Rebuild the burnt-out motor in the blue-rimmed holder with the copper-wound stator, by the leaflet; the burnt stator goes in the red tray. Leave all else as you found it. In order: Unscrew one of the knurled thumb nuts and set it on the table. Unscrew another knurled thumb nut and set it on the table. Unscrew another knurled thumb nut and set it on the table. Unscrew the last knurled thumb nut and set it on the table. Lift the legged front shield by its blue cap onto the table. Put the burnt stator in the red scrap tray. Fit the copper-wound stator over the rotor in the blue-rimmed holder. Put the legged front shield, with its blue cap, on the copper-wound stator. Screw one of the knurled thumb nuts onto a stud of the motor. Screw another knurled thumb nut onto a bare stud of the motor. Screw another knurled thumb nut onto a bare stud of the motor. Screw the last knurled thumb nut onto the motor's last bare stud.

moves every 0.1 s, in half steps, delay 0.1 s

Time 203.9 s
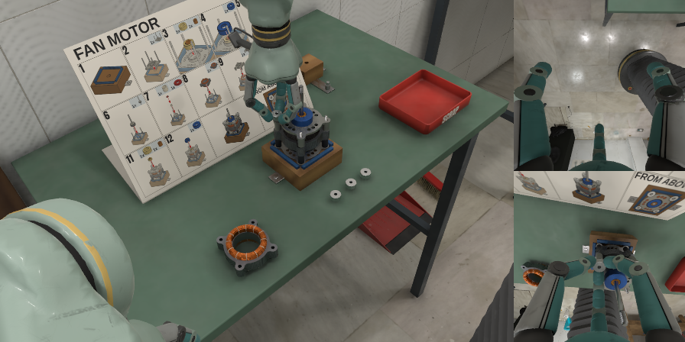C546 R499636421500600500592500539014t500486647i512509647m486507647e569567426 L467610285500600500536500593142t500582647i571459647m429459647e508557228

hold
hold
hold
hold
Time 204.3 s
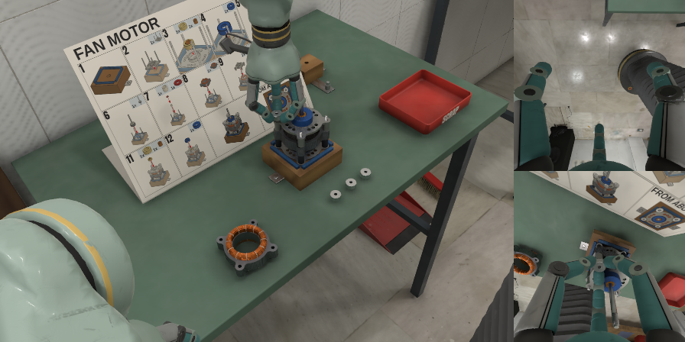C546 R499636421501600500588499548014t500486647i512509647m486507647e569567426 L467610286500600500536500593142t500582647i571459647m429459647e508557228

Rt500508496i492493495m510495495
R504496500500508500500t500503499i497497499m504498499
R504496500500542500500t500499500i501500500m499500500
R504496500500582500500t500498500i502501500m498501500
R503498499500620500500t500497499i502502499m498502499
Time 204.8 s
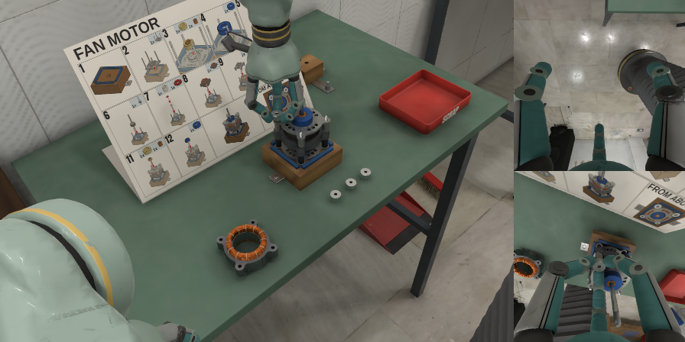C546 R499636421501600500595499532018t500483647i514509647m484508647e569567426 L467610285500600500536500593142t500582647i571459647m429459647e508557228

R503498499500642500500
R503498499502654501500t500499500i501501500m499500500
R503498499502650501500t500505500i497497500m504499500
R504498498500610500500
